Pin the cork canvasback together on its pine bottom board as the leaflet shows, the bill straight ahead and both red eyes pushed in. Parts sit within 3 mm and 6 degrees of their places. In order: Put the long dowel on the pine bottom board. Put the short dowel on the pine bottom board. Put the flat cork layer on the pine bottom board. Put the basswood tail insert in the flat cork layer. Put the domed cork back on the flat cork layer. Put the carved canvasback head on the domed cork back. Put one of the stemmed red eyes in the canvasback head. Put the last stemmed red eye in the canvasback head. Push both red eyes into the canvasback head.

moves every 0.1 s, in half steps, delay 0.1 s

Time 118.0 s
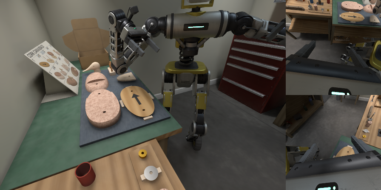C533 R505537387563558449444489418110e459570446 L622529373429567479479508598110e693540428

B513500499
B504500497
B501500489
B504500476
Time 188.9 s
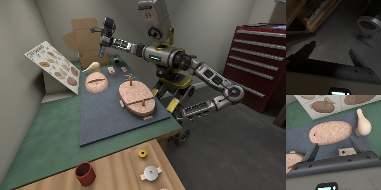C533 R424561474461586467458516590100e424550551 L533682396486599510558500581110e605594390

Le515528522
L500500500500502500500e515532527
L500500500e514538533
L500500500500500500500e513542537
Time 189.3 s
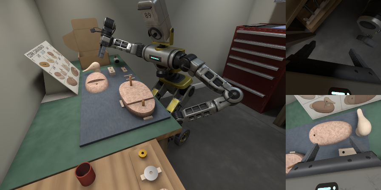C533 R424561474461586467458516590100e424550551 L533682396486598510559500581110e608601396

Le511548543
Le508552548
Le504554555
Le497556558
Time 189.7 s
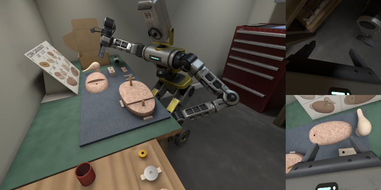C533 R424561474461586467458516590100e424550551 L533682396486598511559500581110e610612406

L498502499e492558560
Le485558563
Le480554564
L500500500e474550563
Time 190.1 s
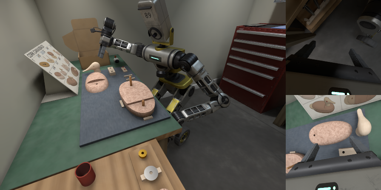C533 R424561474461586467458516590100e424550551 L533682396486598511559500581110e607625420

Le478536547
hold
hold
L493500508
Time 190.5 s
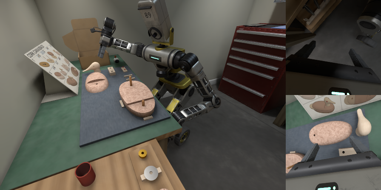C533 R424561474461586467458516590100e424550551 L533682396486598511559500581110e603629426

L484502516
L470502529498500499500
L462504538e473522512
L458504543498500499500e466524515
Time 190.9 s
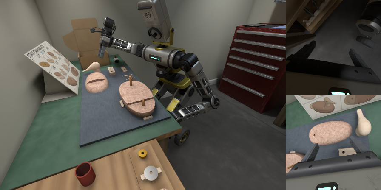C533 R424561474461586467458516590100e424550551 L529683400487599510559500581110e600632427

L457504544497500496500e470516499
L455504544e471508486
L455504544e471506482
L457504544498498499500e470504476
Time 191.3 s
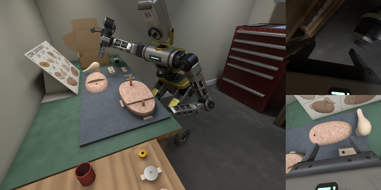C533 R424561474461586467458516590100e424550551 L519684410489599508559500581110e593635425

L457504544e466504471
L457504544499500497500e461504471
L457504544e457502471
L458504543498500499500e455502475
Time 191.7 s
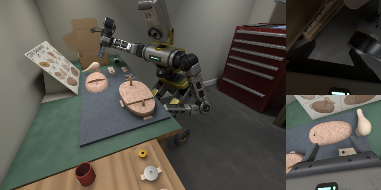C533 R424561474461586467458516590100e424550551 L509685420490599507558500581110e585636419

L460504539498500499500e454502476
L469504531e462500486
L478502522500500500500e474500493
hold
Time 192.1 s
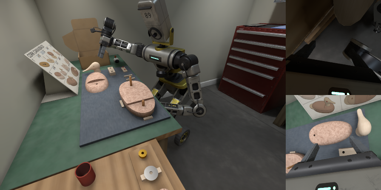C533 R424561474461586467458516590100e424550551 L501686427491599506558500581110e576636416

L498500503
hold
hold
L493500508501500498500
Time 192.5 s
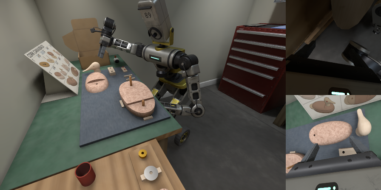C533 R424561474461586467458516590100e424550551 L500686428491599506558500581110e576636416

L485500515499500497500e476500493
L479500521497500496500e466498488
L476502526497500496500e460498489
L473502528497500496500e457498490
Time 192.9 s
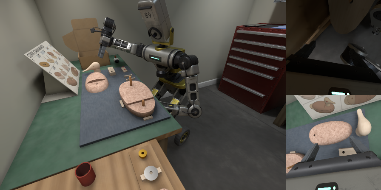C533 R424561474461586467458516590100e424550551 L496686432494600505558500581110e569636414

L473500528497500496500e455498491
L473500528497502496500e456496493
L474502527e456494493
L474500527497500496500e455494495
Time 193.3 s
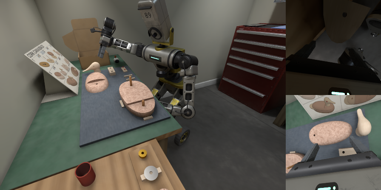C533 R424561474461586467458516590100e424550551 L490686438496600503559500581110e559635412

L473500528e451492498
L473500528497500496500e453490499
L474502527e453490499
L477500524498500499500e461490501
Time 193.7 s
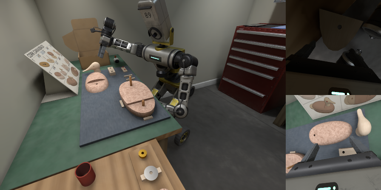C533 R424561474461586467458516590100e424550551 L484686445499600501559500581110e548633412

L484500516498500499500e470492504
L492500509e483496502
L498500503
L500500500500500500500
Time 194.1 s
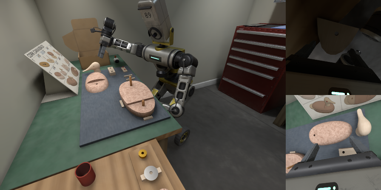C533 R424561474461586467458516590100e424550551 L481686447500600500559500581110e544632412

L500500500
hold
L499506502
L497512501e494494494
L499516502e491492491
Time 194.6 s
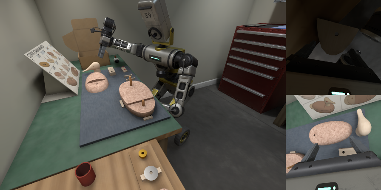C533 R424561474461586467458516590100e424550551 L481688447500600500559500581110e544632411

L498518499e494494494
L500518500
L499514502
L502510501
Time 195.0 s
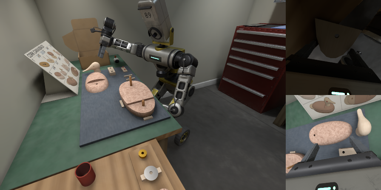C533 R424561474461586467458516590100e424550551 L481691447500600500559500581110e543631411

L500506500
hold
hold
L500500500500500500497
hold
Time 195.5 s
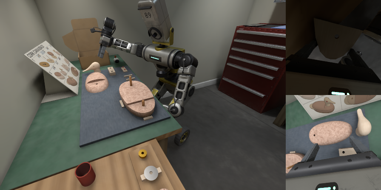C533 R424561474461586467458516590100e424550551 L481692447500600500559500581110e543632411

hold
L500500500500500500497
hold
L500500500500500500497
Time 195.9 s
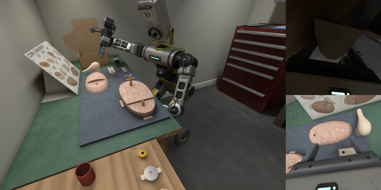C533 R424561474461586467458516590100e424550551 L481692447500600500559500581102e543632411

hold
hold
L500500500500500500497
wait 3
L500494500
L500488500
L500480500
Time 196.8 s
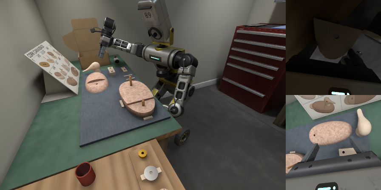C533 R424561474461586467458516590100e424550551 L481691447500600500559500581102e543631411

L504478497
L510480490
L518486480502500501500
L527490472
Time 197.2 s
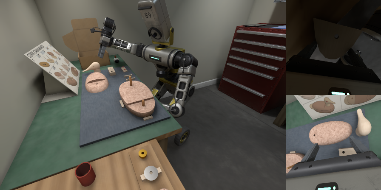C533 R424561474461586467458516590100e424550551 L483687445500600500559500581102e545630408

L533494466502500501500
L537496463502500501500
L537496463503500504500
L537496463
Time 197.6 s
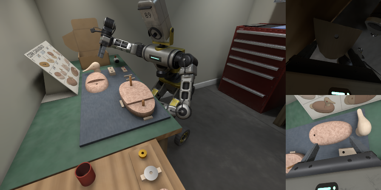C533 R424561474461586467458516590100e424550551 L491686437498600502559500581102e555628401

L535498462502500501500
L533498466502500501500
L531496469
L523496476502500501500
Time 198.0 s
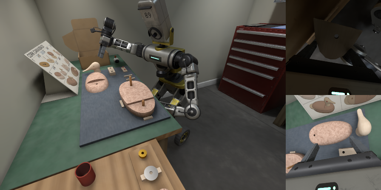C533 R424561474461586467458516590100e424550551 L499685430497600503559500581102e565624396

L512498486
L506500494
hold
hold
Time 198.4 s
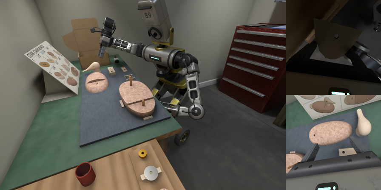C533 R424561474461586467458516590100e424550551 L500685428496600503559499581102e567623395

hold
L505500496
L511500488
L519498479
L528496467
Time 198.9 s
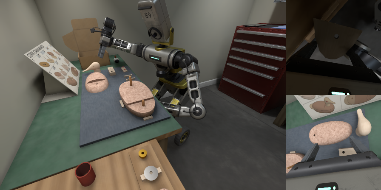C533 R424561474461586467458516590100e424550551 L503684425496600503559499581102e570621393

L537496454
L546496446500502500500
L549496441
L553496438
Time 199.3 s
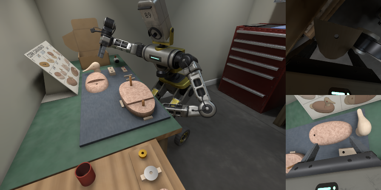C533 R424561474461586467458516590100e424550551 L513684414496600503559500580102e581613389

L556496437500502500500
L554494436
L552494435500502500500
L554492436498504499500
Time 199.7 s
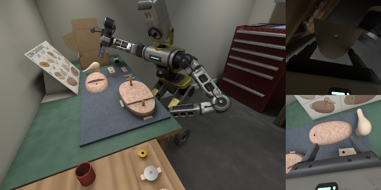C533 R424561474461586467458516590100e424550551 L525682400496600503561500580102e593601386

L554490436498506499500
L552488435498506499500
L551486434497508496500
L551484434497510496500
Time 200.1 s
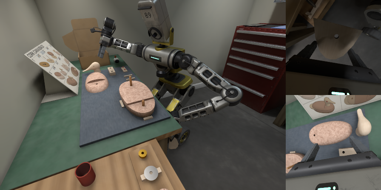C533 R424561474461586467458516590100e424550551 L537680386498600502565500576102e601589385

L548480435497512498500
L548478435497514498500
L548476435499518497500
L547472437499522497500
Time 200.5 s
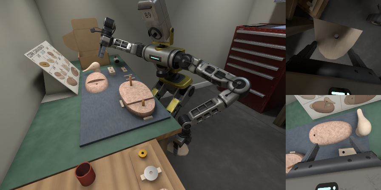C533 R424561474461586467458516590100e424550551 L548675372500600501573500569102e606580386

L545468440498524499500
L539466446498526499500
L533470454500524500500
L524478465500518500500
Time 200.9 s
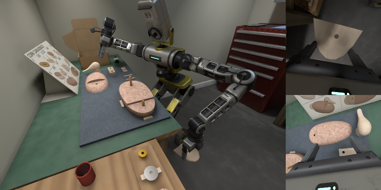C533 R424561474461586467458516590100e424550551 L557668360500600500584500554102e609572388

L517486478500512500500
L511490485500508500500
L504494493
hold
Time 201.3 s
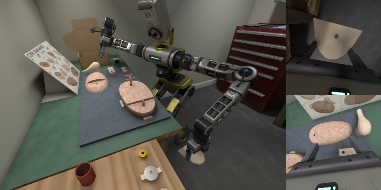C533 R424561474461586467458516590100e424550551 L559666356500600500588500548102e610570388

hold
hold
R500494500 L500496500
R500484500e502484501 L500486500e500486500
R500472500e501470503 L500472500e500472500
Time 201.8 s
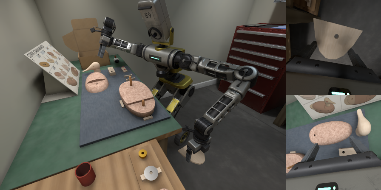C533 R424560474461586467458516590100e424548551 L559664356500600500588500548102e610569388

R500464500e499462502 L502462501e500462500
R500456500e498458499 L500454500e500456500
R500448500e499454497 L500448500e502452501
R500450500e501454498 L500450500e502454501
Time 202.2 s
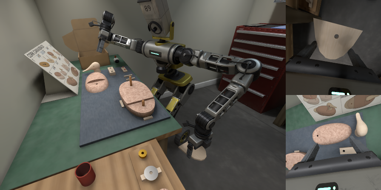C533 R424550474461586467459516590100e424539551 L560654356500600500588500548102e610559388

R500456500e500458500 L500456500e500458500
R500460500e500460500 L499460502e498460499
R500460500e500460500 L499460502e500460500
R500462500e500462500 L500462500e500462500
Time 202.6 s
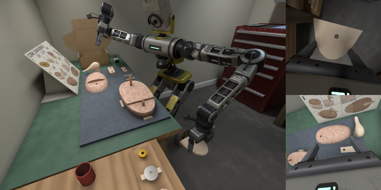C533 R424540474461586467458516590100e424529551 L560645357500600500588500548102e611550389

R502460501e500460500 L501460498e500460500
R500462500e499460502 L500462500e498462499
R500458500e500458500 L500458500e498458499
R500458500e500458500 L500458500e500458500
